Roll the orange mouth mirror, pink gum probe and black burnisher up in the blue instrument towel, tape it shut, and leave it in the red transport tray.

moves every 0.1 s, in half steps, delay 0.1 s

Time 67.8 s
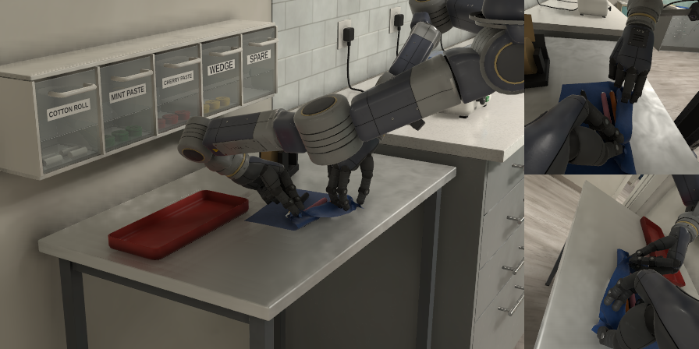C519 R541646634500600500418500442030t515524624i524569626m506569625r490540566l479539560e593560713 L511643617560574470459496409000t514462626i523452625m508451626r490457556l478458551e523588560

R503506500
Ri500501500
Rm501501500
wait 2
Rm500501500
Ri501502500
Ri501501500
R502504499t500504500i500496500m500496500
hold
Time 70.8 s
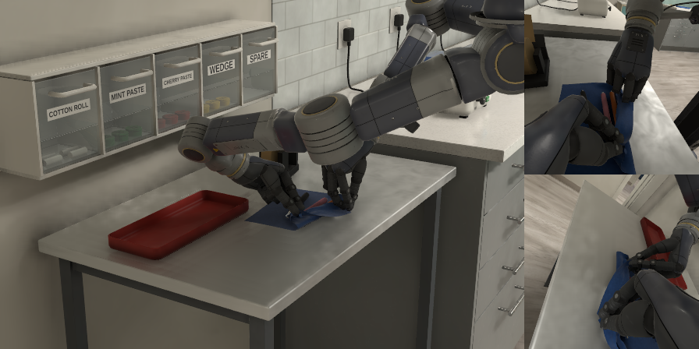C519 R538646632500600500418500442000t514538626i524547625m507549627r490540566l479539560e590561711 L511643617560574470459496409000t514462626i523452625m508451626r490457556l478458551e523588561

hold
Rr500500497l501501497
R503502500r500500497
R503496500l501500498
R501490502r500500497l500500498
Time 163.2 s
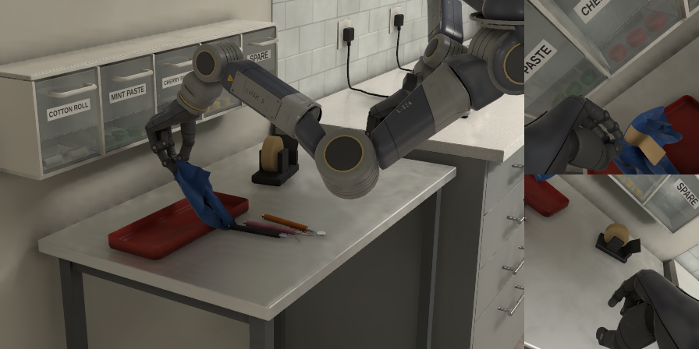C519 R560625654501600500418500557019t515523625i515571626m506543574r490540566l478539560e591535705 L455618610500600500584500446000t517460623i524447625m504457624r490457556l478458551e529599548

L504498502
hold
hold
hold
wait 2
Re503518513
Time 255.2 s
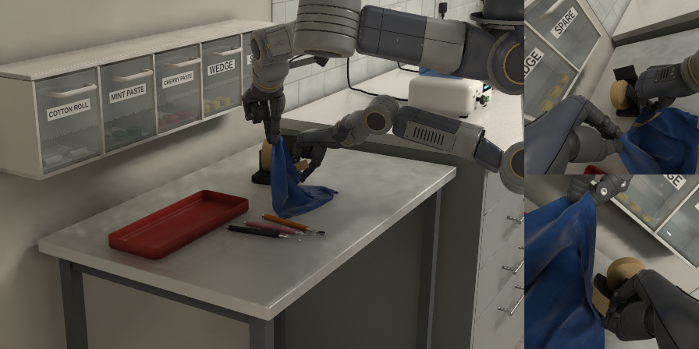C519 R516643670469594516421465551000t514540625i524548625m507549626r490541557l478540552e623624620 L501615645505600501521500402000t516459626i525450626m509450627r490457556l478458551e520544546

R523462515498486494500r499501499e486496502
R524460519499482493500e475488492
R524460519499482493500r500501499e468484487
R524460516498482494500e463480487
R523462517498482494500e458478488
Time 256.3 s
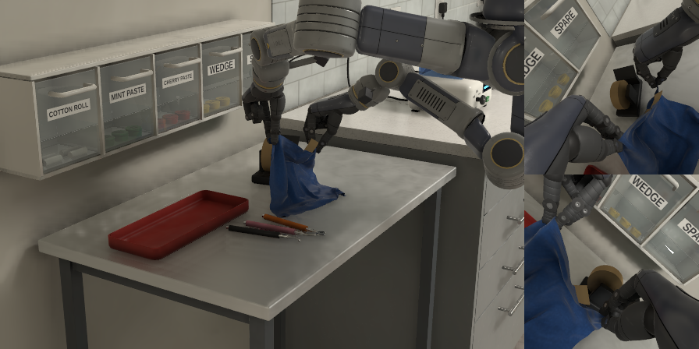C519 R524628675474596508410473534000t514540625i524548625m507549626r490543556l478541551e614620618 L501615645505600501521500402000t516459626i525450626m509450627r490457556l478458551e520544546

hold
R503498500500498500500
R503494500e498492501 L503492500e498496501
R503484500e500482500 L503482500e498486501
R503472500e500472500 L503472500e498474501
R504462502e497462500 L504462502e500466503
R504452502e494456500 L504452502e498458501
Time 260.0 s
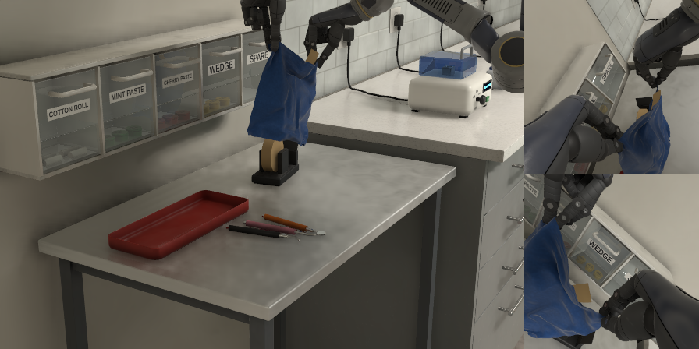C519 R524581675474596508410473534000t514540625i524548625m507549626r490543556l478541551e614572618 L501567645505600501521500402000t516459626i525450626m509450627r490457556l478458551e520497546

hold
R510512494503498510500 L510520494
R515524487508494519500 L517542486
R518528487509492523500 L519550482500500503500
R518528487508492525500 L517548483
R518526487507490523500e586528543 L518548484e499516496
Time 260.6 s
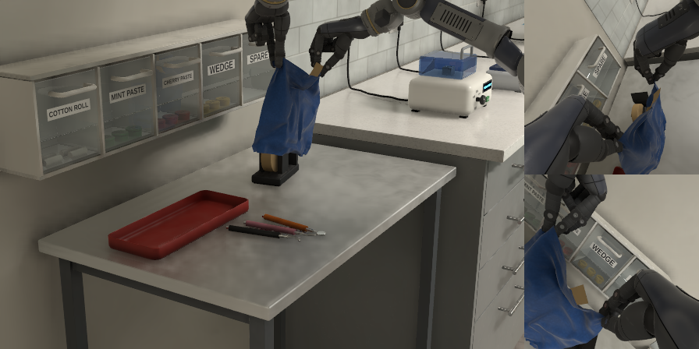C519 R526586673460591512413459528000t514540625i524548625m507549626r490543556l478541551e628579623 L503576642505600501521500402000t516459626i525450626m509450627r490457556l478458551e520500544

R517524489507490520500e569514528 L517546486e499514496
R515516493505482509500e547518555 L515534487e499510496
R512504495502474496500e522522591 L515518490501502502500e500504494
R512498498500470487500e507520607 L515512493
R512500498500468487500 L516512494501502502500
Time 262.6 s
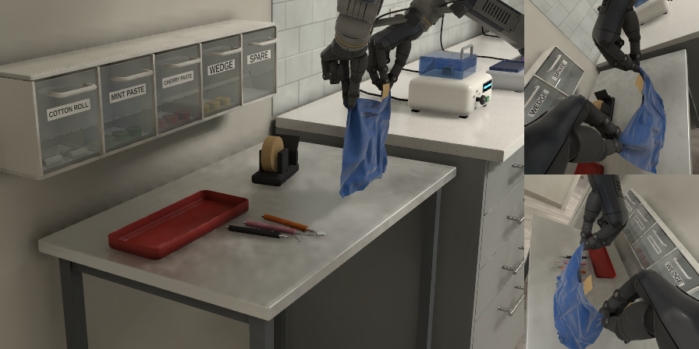C519 R559590651488599496406487468000t515540625i524548625m507549626r490543556l478541551e652585672 L538590619499600506510506401000t516459626i525450626m509450627r490457556l478458551e528504523

R551502467500498497500e538472560 L551500470
R549502469500500497500e528464570 L549500471500504500500
R549502469500500497500e518460574 L551502470498506501500
R548500467500500497500e507458570 L549502469
R547500468500500497500e503468550 L546500471499504498500
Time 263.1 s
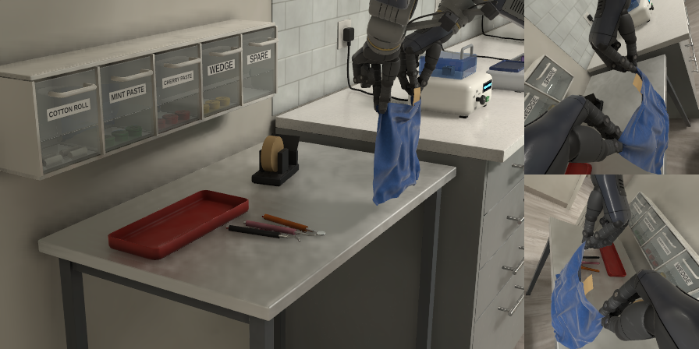C519 R572590643490600497406490468000t515540625i524548625m507549626r490543556l478541551e661576689 L552590611499600505505505400000t515459626i525451626m509450627r490457556l478458551e535510513

R530500480e502484521 L530498483
L510500494
hold
hold
hold
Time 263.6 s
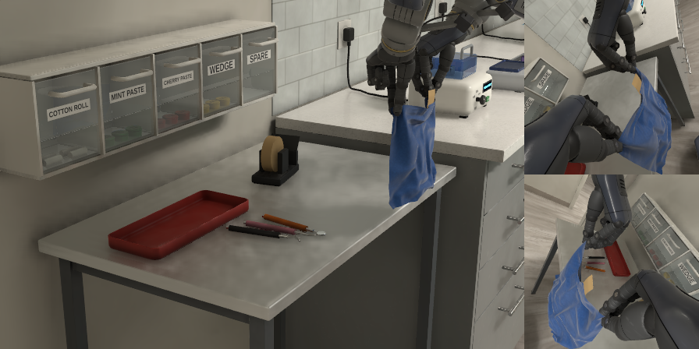C519 R577590639491600497406491468000t515540625i524548625m507549626r490543556l478541551e662571696 L556590607500600505504505400000t515459626i525451626m509450627r490457556l478458551e539511509

hold
L504498499
hold
hold
hold
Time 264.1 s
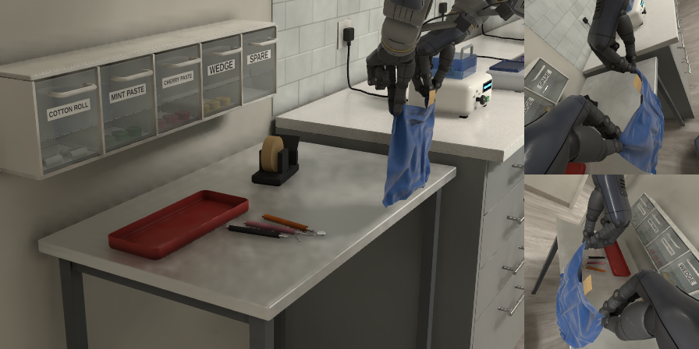C519 R577590639491600497406491468000t515540625i524548625m507549626r490543556l478541551e662571696 L557590607500600505504505400000t515459626i525451626m509450627r490457556l478458551e539511509

hold
hold
hold
hold
hold
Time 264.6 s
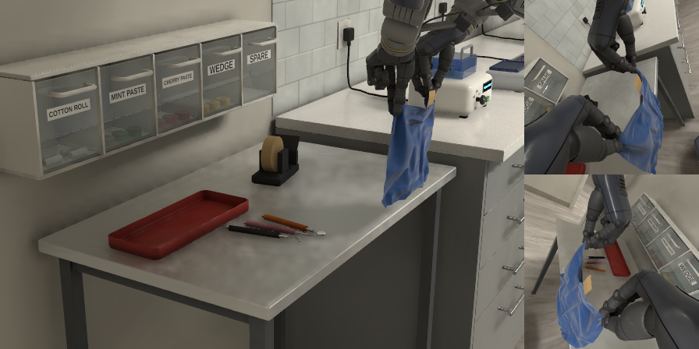C519 R577590639491600497406491468000t515540625i524548625m507549626r490543556l478541551e662571696 L557590608500600505504505400000t515459626i525451626m509450627r490457556l478458551e538511509

hold
hold
hold
hold
hold
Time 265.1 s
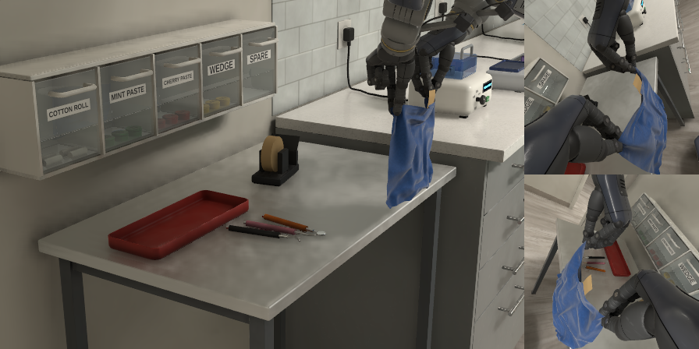C519 R577590639491600497406491468000t515540625i524548625m507549626r490543556l478541551e662571696 L557590608500600505504505400000t515459626i525451626m509450627r490457556l478458551e538511509

hold
hold
hold
hold
hold
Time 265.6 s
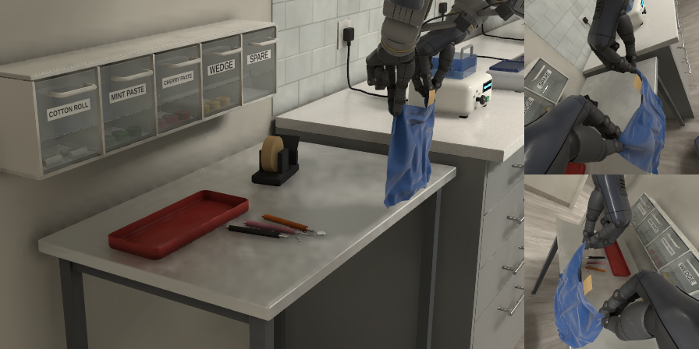C519 R577590639491600497406491468000t515540625i524548625m507549626r490543556l478541551e662571696 L557590608500600505504505400000t515459626i525451626m509450627r490457556l478458551e538511509

hold
hold
hold
hold
hold
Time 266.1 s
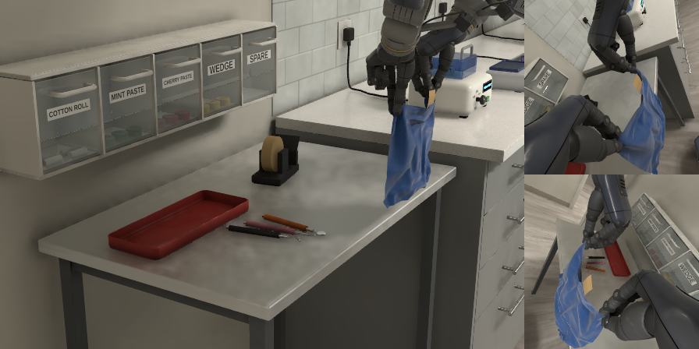C519 R577590639491600497406491468000t515540625i524548625m507549626r490543556l478541551e662571696 L557590608500600505504505400000t515459626i525451626m509450627r490457556l478458551e538511509

R503520500e501484517 L502520496
R502540499e500474534 L503540495
R503548497500498500500e502476527 L505546493
R503548497 L505546493501500502500
R502546499500500500500 L505546493
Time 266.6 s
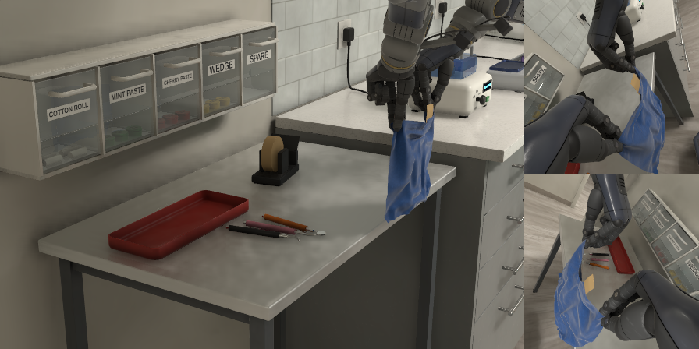C519 R577599639492600497406491467000t515540625i524548625m507549626r490543556l478541551e662567701 L557598606500600505504505400000t515459626i525451626m509450627r490457556l478458551e540518507

R499544498e495490512 L500546494
R484538509e478488521 L481538506
R466530521 L463528518
R455526528 L454524526
R455524528 L454524526
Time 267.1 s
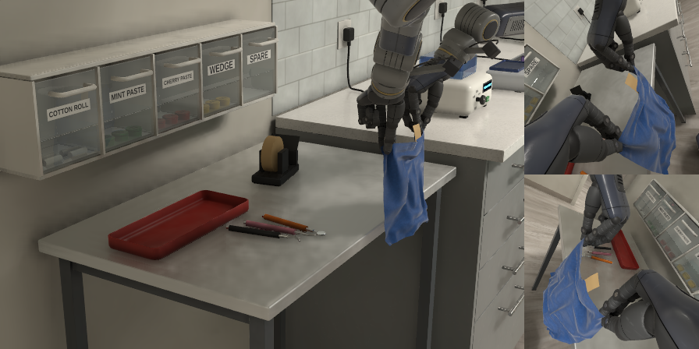C519 R572609642492600497406492467000t515540625i524548625m507549626r490543556l478541551e659565704 L551609608499600506504506400000t515459626i525451626m509450627r490457556l478458551e540526509

R460522524500502500500 L458522522
R464520523500504500500 L463520521500498500500
R466520521500506500500 L464520520501496502500
R466522521500506503500 L463520521501496502500
R464522523500506503500e489518481 L463520521500496500500
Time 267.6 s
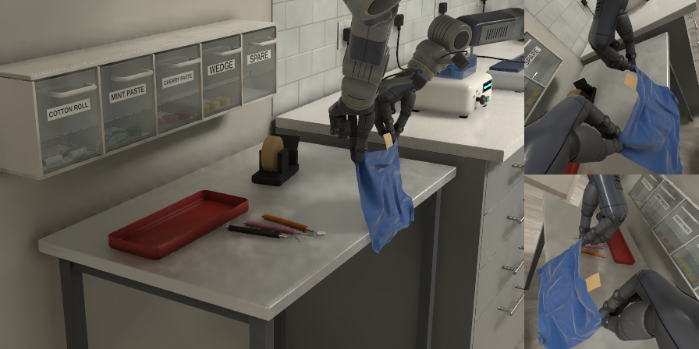C519 R560616649493600497405492470000t515541625i524548625m507549626r490543556l478541551e653567704 L540616615499600506506506400000t515459626i525451626m509450627r490457556l478458551e531525519

R463522524500506500500e486522478 L463522521500496500500
R464522523500506500500 L463522521
R464522523501506502500 L463522521500496500500
R467522523501506502500 L466520521
R468522522500508500500 L467522520501498502500
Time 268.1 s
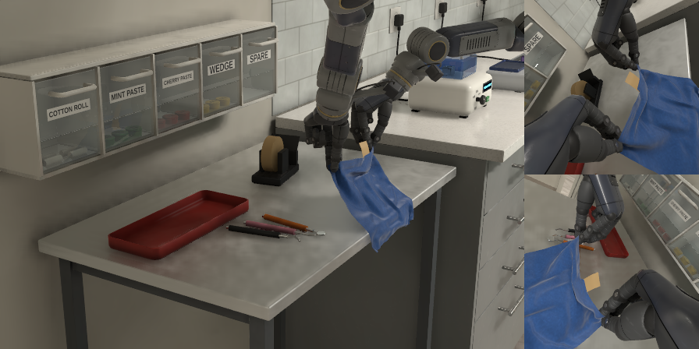C519 R549622655492600498403492475000t515540625i524548625m507549626r490543556l478541551e649571700 L529622621500600505509505401000t516459626i525451626m509450627r490457556l478458551e525524530

R470522520500508500500 L469522519501498502500
R470524520501508502500 L470524517500498500500
R470524520501508502500 L469524519500498500500
R470524520500508500500 L467524520500496500500
R470522520500508500500 L467522520
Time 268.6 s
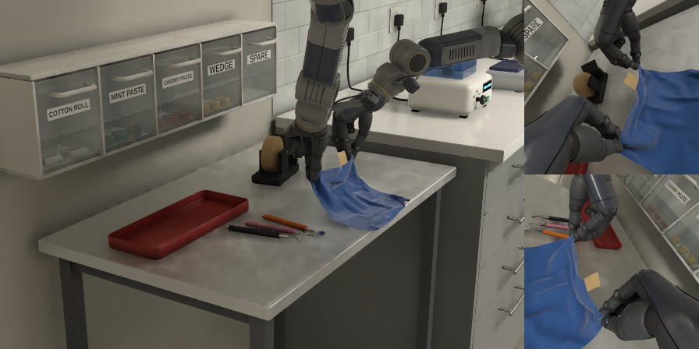C519 R540629661492600499402492483000t515540625i524548625m507548626r490543556l478541551e643574698 L519629626500600506511506401000t516459626i525451626m509450627r490457556l478458551e520522543

R470522520500508503500 L469522519500498503500
R470526520501510504500 L469524519500498503500
R470526520502512506500 L471526519500496500500
R471526519502512506500 L471526519e500514550
R471526519505512506500 L471528519501498502500e504524533
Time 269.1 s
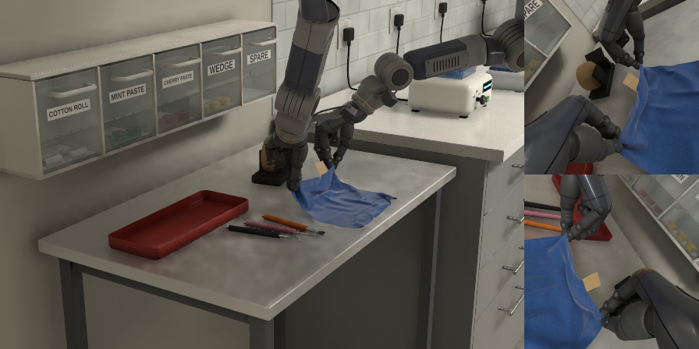C519 R531636667490599500401490492000t515541625i524548625m507548626r490543556l478541551e637576694 L510636632499600505514505401000t516459626i525451626m509450627r490457556l478458551e518522558

R471528519505512506500 L470528517501496502500e506530529
R473526518502512506500 L470526517e508528528
R479520515501512504500 L475518514e507524523
R483514511501510502500 L482512510e504522517
R486510509501510502500 L486510509e504520517
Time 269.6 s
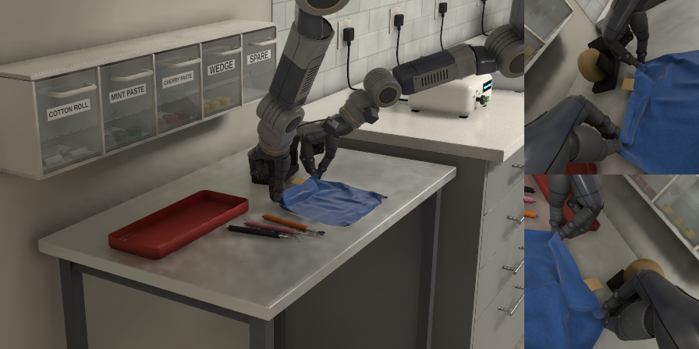C519 R524643672486599504401486503000t515540625i524548625m507547626r490543556l478541551e632579688 L502643636499600506516506401000t516459626i525451626m509450627r490457556l478458551e519529566

R488510508500510503500 L488510508e506516516
R494506505 L493506504e505510512
Le502504506
hold
hold
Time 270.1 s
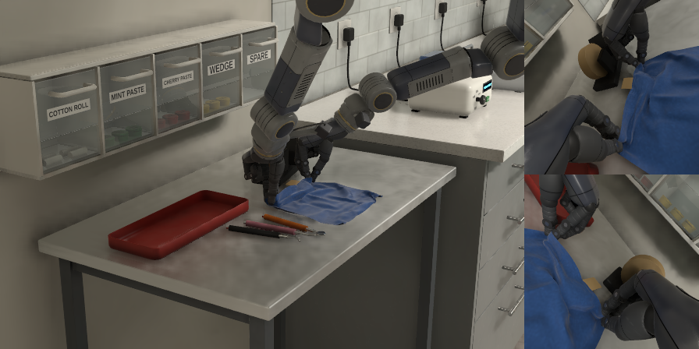C519 R521645673486599504401485508000t515540625i524548625m506547626r490543556l478541551e629580686 L499645638499600506516506401000t516459626i525451626m509450627r490457556l478458551e520532569

hold
hold
hold
hold
hold
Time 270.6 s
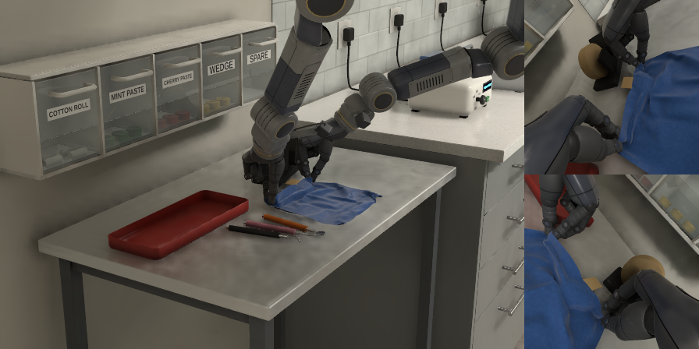C519 R521645673485599504401485508000t515540625i524548625m506547626r490543556l478541551e629580686 L499645638499600506516506401000t516459626i525451626m509450627r490457556l478458551e520532569

hold
hold
hold
hold
hold
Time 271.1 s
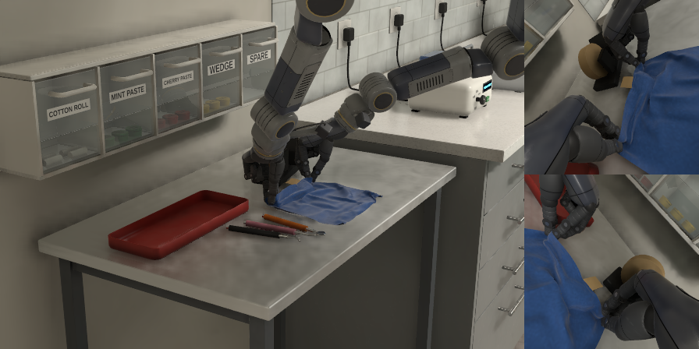C519 R521645673485599504401485508000t515540625i524548625m506547626r490543556l478541551e629580686 L499645638499600506516506401000t516459626i525451626m509450627r490457556l478458551e520532569

hold
hold
hold
R500498500m499494497 L501498504t501483494m497509495
R497498500t501508497i499499499m500500498r500499502l500499501 L501498507t500491497i498502499m498502497r500501502l500501501
R497498500t500498499i500508501m500509500r500499504l501499503 L501498507t500504499i499490501m499492498r500501503l501502506e502504506
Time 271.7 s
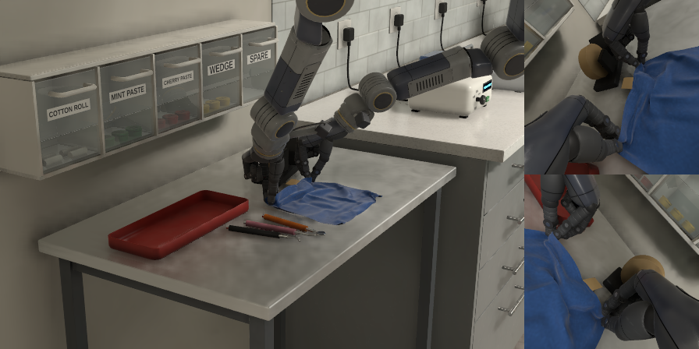C519 R521645673486599504401485508000t515540625i524548625m506547626r490543556l478541551e629580686 L499645639499600506516506401000t515459626i525451625m508450627r490457556l478458551e520532569

R499498498t500491500i501515502m500514500r500498508l501498507 L502498506t500513499i499485500m499484499r500501506e501508502
R500494500t500489500i500514500m500514500 L503494503t500515499i500482501m499485499r500501505e500502500
R502488499i499508499 L503488500i499490499m499491500e499494498
R503476500t500497500i499502499m500503500r500500502l500500502 L502474499t500504500r500500502l500500502e495482494
R506462500500496500500r500500502l500500502 L502464493500502500500t500501500i500501499r500500502e491474492
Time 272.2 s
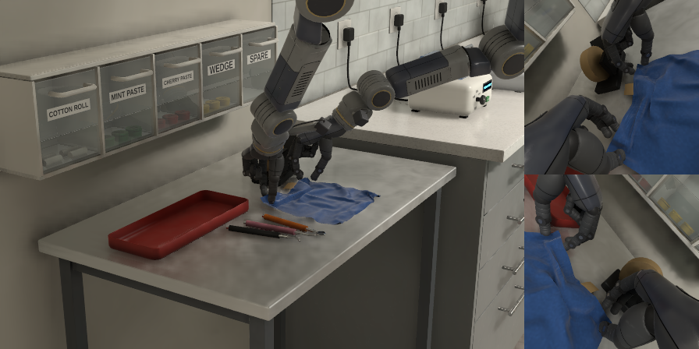C519 R520644673486599504401485508017t515531624i524563625m507563625r490540564l479539558e628579687 L499643640499600506516506401024t515473624i524433626m506433625r490459562l478460557e520532569

R522452505502480499500i500499500 L502462472499516498500r500500502l500500502e492464478
R543452511503462497500 L504468446499532498500r500500502e493472464
R558460513503454497500 L511480433497544500500r500500502e496486459
R567470511502452499500 L518492435497550500500l501501501e502498462
R572482507502456499500 L521498438497552500500r500501501e502510472
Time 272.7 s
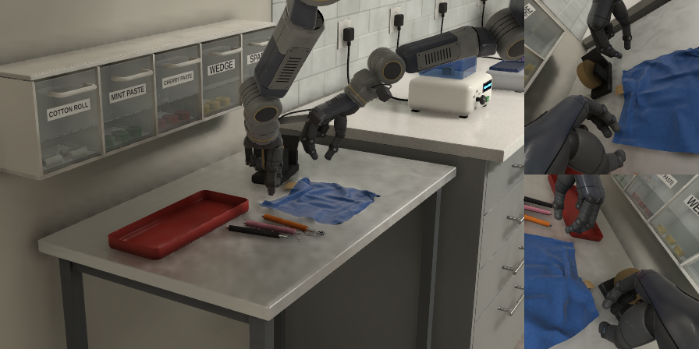C519 R529632675485599503403486480017t515531624i524562625m506563625r490540566l479539560e634571701 L500635628500600505489505401024t515473624i524434625m506433625r490459565l478460559e518525560

R575494505502460496500 L524504438496554501500e505516475
R577500501502462496500 L525506437496554501500e506520476
R571500503500466497500e491408557 L523506441497550500500e506520479
R545500504502480499500e492444531 L515502461497530500500e502514490
R517498501500492500500e493478511
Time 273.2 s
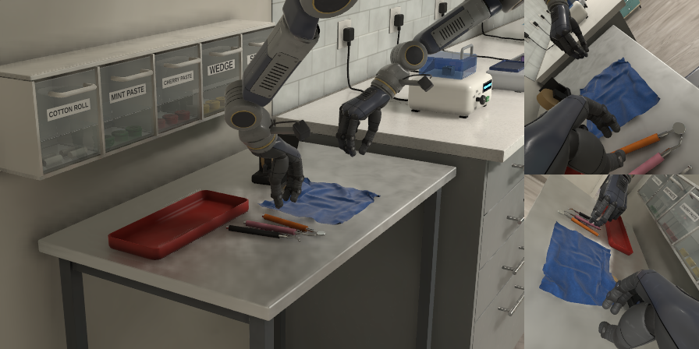C519 R548631677487599499416489448017t515531624i524562625m506563625r490540566l479539560e638548721 L506637612501600502445502417024t515473624i524434625m506433625r490460566l479461560e520528552

L502498499500502500500
L501500502
hold
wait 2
R500498497
hold
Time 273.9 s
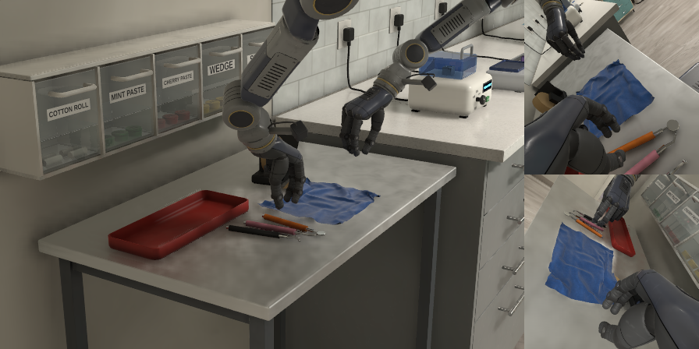C519 R549631677487599499417488446017t515531624i524562625m506563625r490540566l479539560e638545722 L506636612501600501443502418024t515473624i524434625m506433625r490460566l479461560e520529551

hold
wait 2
R503498497
Re500506500 Le498502501
Re501510504 Le497502500
Re501512504 Le497504497
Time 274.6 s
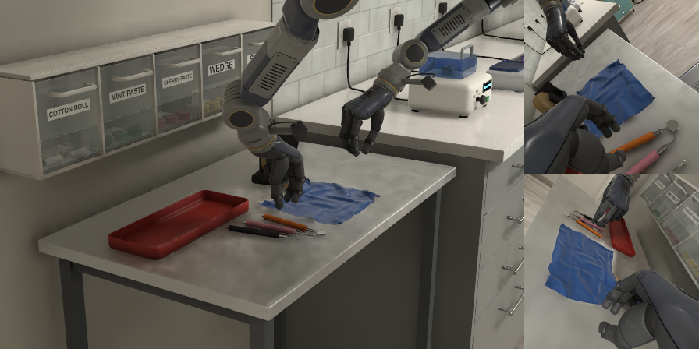C519 R549631677487599499417488446017t515531624i524562625m506563625r490540566l479539560e638545722 L506636612501600501443502418024t515473624i524434625m506433625r490460566l479461560e520529551

Re501512504 L503496500e498504494
R500496497e502514506 Le496504495
Re502516506 Le496506495
Re502516506 Le498506494
Re504518507 Le498506494
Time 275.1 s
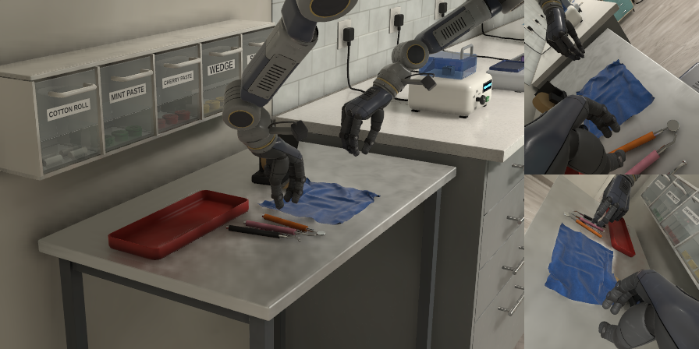C519 R549631677487599499417488446017t515531624i524562625m506563625r490540566l479539560e639549724 L506636612501600501443501418024t515473624i524434625m506433625r490460566l479461560e519529549

Re504520507 Le498508494
Re504518507 Le499508493
Re501516507 Le500508494
Re501518507 L502498499e502508496
Re501518507 Le502508496
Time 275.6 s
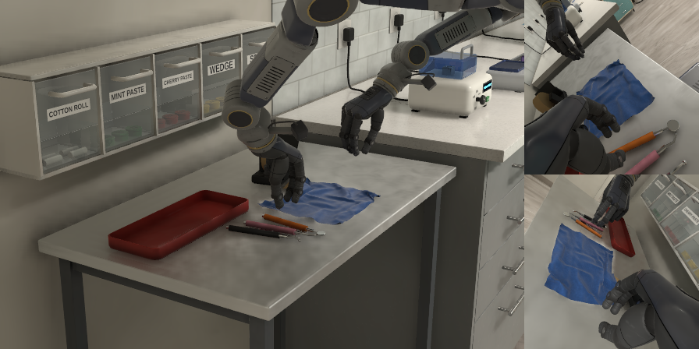C519 R549630677487599499417488446017t515531624i524562625m506563625r490540566l479539560e641554726 L506636612501600501443501418024t515473624i524434625m506433625r490460566l479461560e519531547

Re501518507 Le502510496
Re501518507 Le503510495
Re501520507 Le505512496
Re501520504 Le505512496
Re501518504 Le505512496
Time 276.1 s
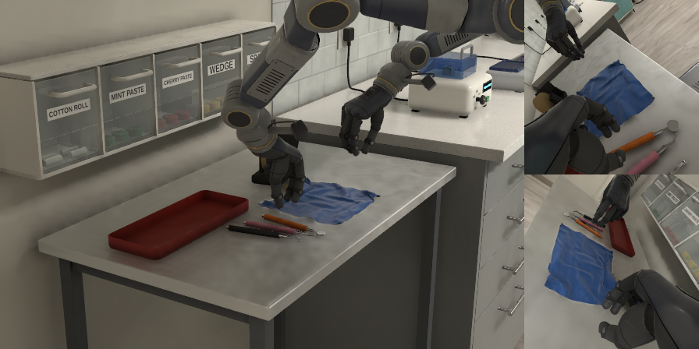C519 R549631676487599499417488446017t515531624i524562625m506563625r490540566l479539560e642559728 L506636612501600501443501418024t515473624i524434625m506433625r490460566l479461560e519533545

Re500516506 Le506512498
Re500516506 Le506514498
Re500518503 Le506514498
R502500499e500516503 L502500499e506512498
Re498512501 Le504510499
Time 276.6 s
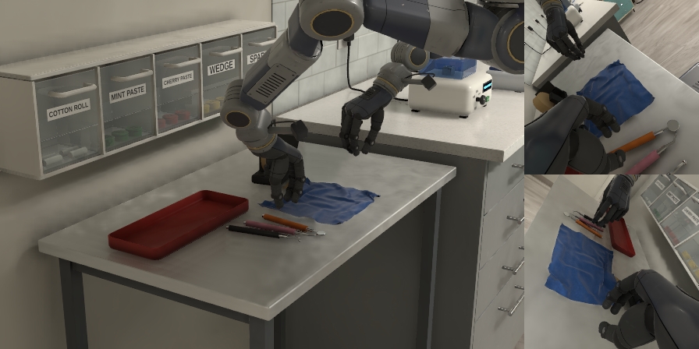C519 R549630676487599499417488446017t515531624i524562625m506563625r490540566l479539560e643564729 L506636612501600501443502418024t515473624i524434625m506433625r490460566l479461560e521536543

Re498510501 Le503510500
hold
Re498508501 Le501508502
R502500499
hold
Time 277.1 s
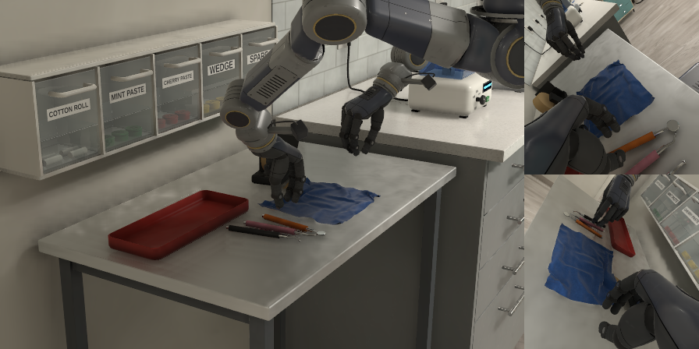C519 R549630676487599499417488446017t515531624i524562625m506563625r490540566l479539560e643566729 L506636612501600501443501418024t515473624i524434625m506433625r490460566l479461560e522537543

hold
hold
hold
L506522500500510500500e491528505
L508542501498520501500e485550507
L507540499498516501500e488546505
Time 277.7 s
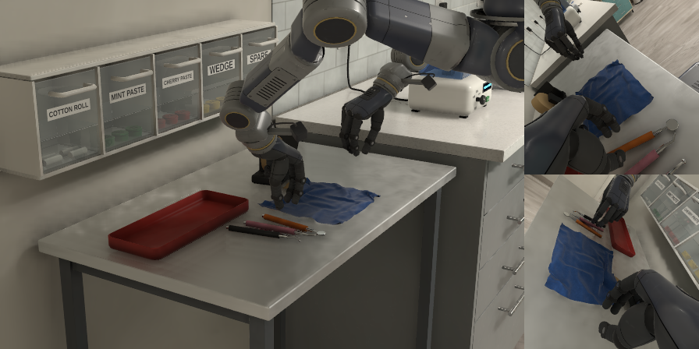C519 R549631676487599499417488446017t515531624i524562625m506563625r490540566l479539560e643566729 L507638612501600501441501419024t515473624i524434625m506433625r490460566l479461560e522539543

L503528497e495534497
L502522499e498528494
L502520499e497526497
L502512499
hold
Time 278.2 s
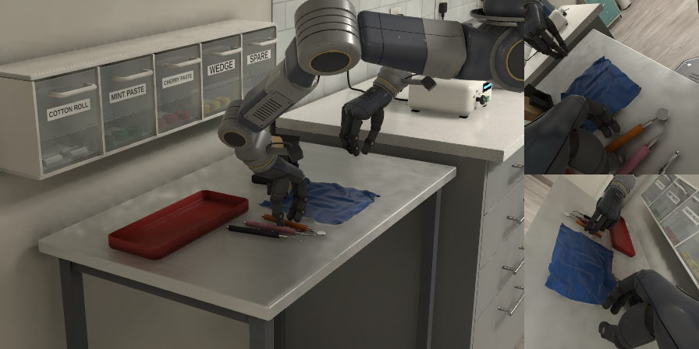C519 R549631676487599499417488446017t515531624i524562625m506563625r490540566l479539560e643566729 L507647612500600500435501424024t515473624i524434625m506433625r490460566l479461560e520549543

hold
L502500499t500495500i500504500m500505500
R502500499 Le500510494
L500500497i500504500m500505500
Lt500495500i500505500m500505500e501516492
Lt500496500m500505500
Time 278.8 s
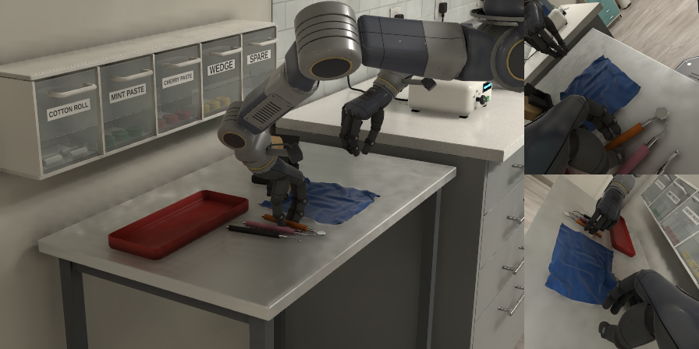C519 R549631676487599499417488446017t515531624i524562625m506563625r490540566l479539560e643566729 L507647611500600500435500424016t515469624i524438625m506438625r490460566l479461560e520550542

Lt500495500i500505500m500505500
Lt500499500i500505500m500505500
L502500499t500497499i499501500m500501499
Lt501491497i499502499m500503498r500500499l500499499
Lt501485495i498504498m500504497r500500497l501500497
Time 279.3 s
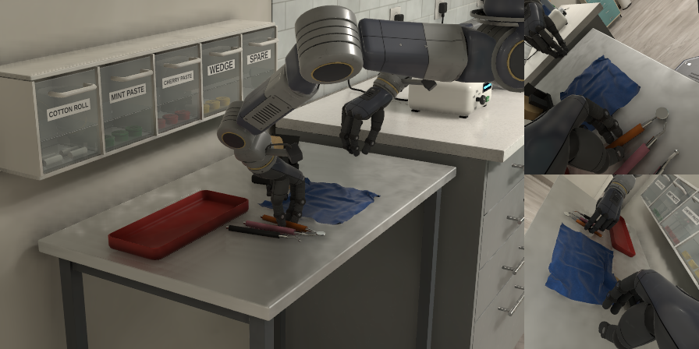C519 R549631677487599499417488446017t515531624i524562625m506563625r490540566l479539560e643566729 L507647611500600500435501424010t515468625i524443626m506443626r490460566l479461560e520552541

Lt501484495i499506497m500507497
Lr500500497l501500497
L503498500i499507498r500500497l501500497
L503494500
L503488500r500500497l500500498
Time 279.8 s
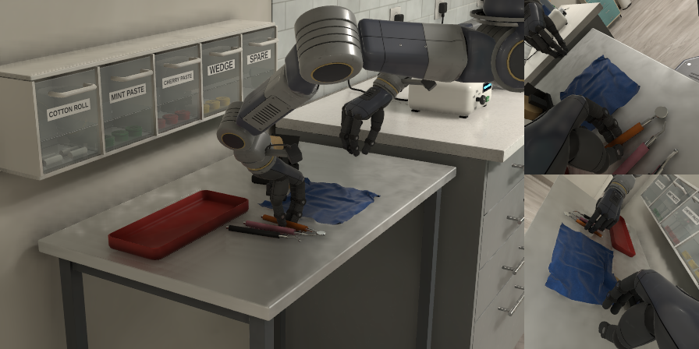C519 R549631676487599499417488446017t515531624i524562625m506563625r490540566l479539560e643566729 L507647611500600500435501424008t515465624i524442625m507442625r490460562l479461556e520552540

L502482499
L502476499r500499497l500500498
L502474499
L503476497
L504486499502500499500r500499498l500499499
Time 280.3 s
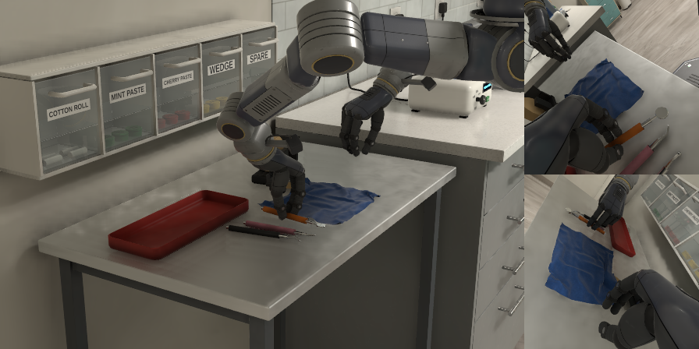C519 R549631676487599499417488446017t515531624i524562625m506563625r490540566l479539560e643566729 L507642611500600500435501424008t515465624i524442626m507442625r490460558l479461553e521548540

hold
hold
Li499507497r499498499l500499499
hold
hold
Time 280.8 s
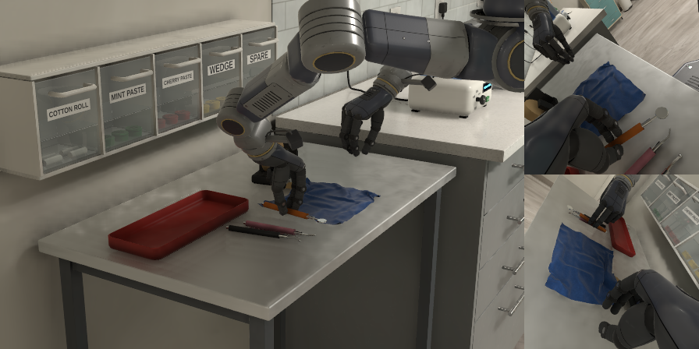C519 R549631676487599499417488446017t515531624i524562625m506563625r490540566l479539560e643566729 L507640611501600501435501424008t515465624i524442625m507442625r490459556l478460552e521547539

L500500500
L499500498
hold
hold
hold
